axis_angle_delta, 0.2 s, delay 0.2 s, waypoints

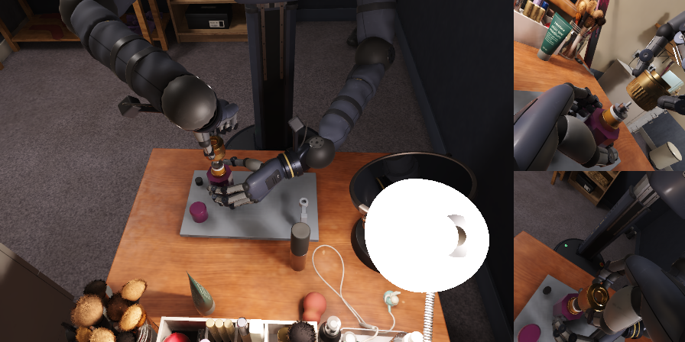R 509 -181 173, 0 0 -100, -98 17 0, 35, tips 15 22 124, 24 72 125, 6 72 125, -10 43 56, -22 42 51. L 510 -179 70, -40 -89 -22, -91 41 0, 66, tips 15 -7 125, 21 -87 125, 4 -88 125, -12 -88 122, -27 -90 109. Camera 991 -106 674, -63 1 -78, 8 100 -5

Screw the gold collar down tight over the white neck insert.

right position: 0.1 0.0 0.0; rotation: 0.10 0.26 -0.96 0.7; gripper: 2.0; thumb: 0.1 1.6 -0.3; index: -0.1 -0.8 -0.1; middle: 0.0 -0.9 -0.2; ring: 0.0 0.0 0.0; little: 0.0 0.0 0.0
left position: 0.1 0.0 0.0; rotation: 0.06 0.01 1.00 0.5; gripper: 5.2; thumb: 0.0 -0.5 0.0; index: 0.0 0.9 0.0; middle: 0.0 0.9 0.0; ring: 0.0 0.9 0.0; little: 0.0 0.9 0.0
